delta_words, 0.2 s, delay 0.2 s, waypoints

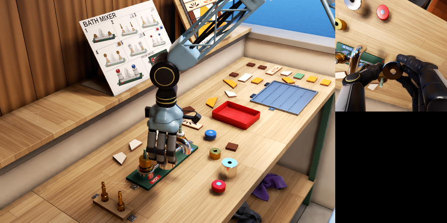R -13 675 938, -1 100 1, -30 0 -95, 46, tips 0 -32 176, 30 22 176, 0 38 179, -30 22 176. Camera 820, -1 49 87, 100 2 0

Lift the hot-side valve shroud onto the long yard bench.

R right 35 down 27 near 27 cw 43 close 15t500515496i500498500m500479495r500499500
